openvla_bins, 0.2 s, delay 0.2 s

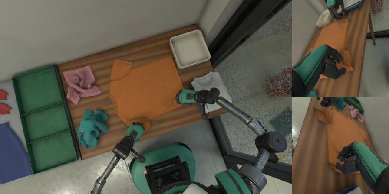R 210 30 1119, 1 18 98, -99 -15 4, 10, tips 16 37 123, 21 62 125, 4 61 125, -12 63 122, -28 65 109. L -39 198 1085, 1 16 99, -54 83 -13, 22, tips 15 -29 124, 21 -66 125, 4 -67 125, -12 -67 122, -28 -69 109. Base. Camera 1164, 0 -17 -99

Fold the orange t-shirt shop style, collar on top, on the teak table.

127 128 131 130 129 136 41 128 128 128 128 128 128 128 128 128 128 128 128 128 128 128 128 128 131 128 124 103 64 128 128 128 128 128 128 128 128 128 128 128 128 128 128 128 128 128 128
